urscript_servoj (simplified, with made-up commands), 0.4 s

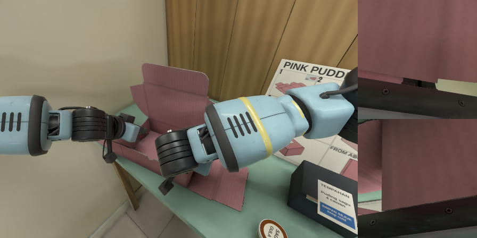R joints 137 11 -111 110 67 -92 130, 517 -58 22, 53 -30 -79, 49 87 0, 8. L joints 138 42 -118 109 49 -36 65, 630 132 43, 65 -36 -66, 48 88 0, 2. Torso joints 314. Base. Head 0 38. Camera 229 0 407, 79 0 -61, 0 -100 0
right: servoj([2.3861, 0.1844, -1.9305, 1.9177, 1.1706, -1.6088, 2.2657])
right: rq_move(236)
left: servoj([2.4126, 0.7300, -2.0541, 1.9064, 0.8616, -0.6363, 1.1319])
left: rq_move(250)
set_torso([0.314])
set_base([0.000, 0.000, 0.0000])
set_head([-0.0039, 0.6626])

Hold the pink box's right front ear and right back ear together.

right: servoj([2.3829, 0.1776, -1.9398, 1.9142, 1.1618, -1.6117, 2.2694])
right: rq_move(255)
left: servoj([2.4049, 0.7326, -2.0505, 1.9030, 0.8497, -0.6263, 1.1349])
left: rq_move(254)
